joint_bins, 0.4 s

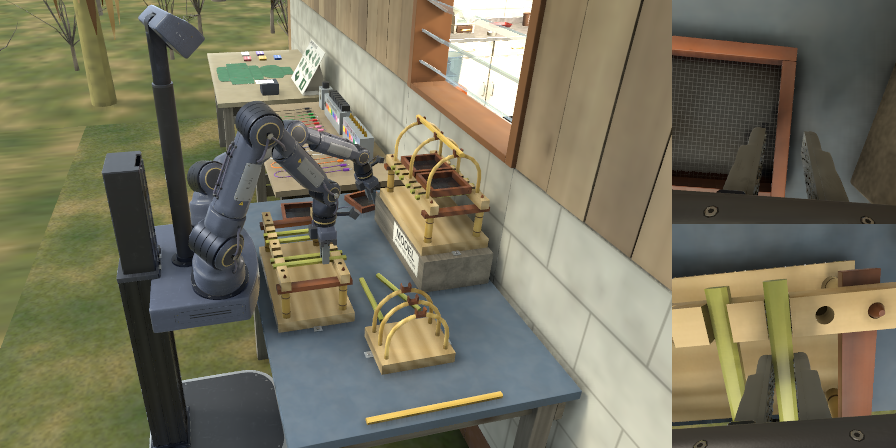R joints -37 28 -21 120 -14 40 29, 370 -115 177, 1 0 -100, -1 -100 0, 15. L joints 21 70 -5 39 -15 44 0, 701 451 49, 33 9 -94, 28 -96 1, 28. Torso joints 572. Base. Camera 53 -1481 1093, 22 84 -50, 97 -24 1

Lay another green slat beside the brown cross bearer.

130 132 128 130 128 121 128 0 128 128 128 128 128 128 128 65 128 128 128 128
